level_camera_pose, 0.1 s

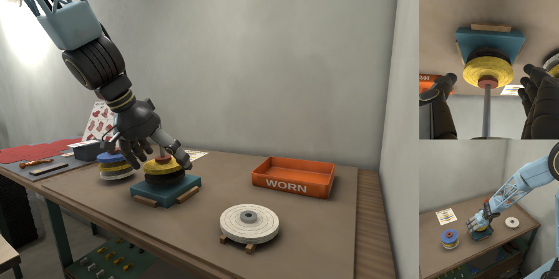R -143 172 562, 27 87 42, -84 0 55, 141, tips 0 -83 176, 30 81 178, 0 81 178, -30 81 178. Base. Camera 278, -2 22 98, 100 7 0
R464543391527587542416500555141t500500500i500500500m500500500r500500500 B500500500

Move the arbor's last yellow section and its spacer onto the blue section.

R464545391527587542416500555141m500501500
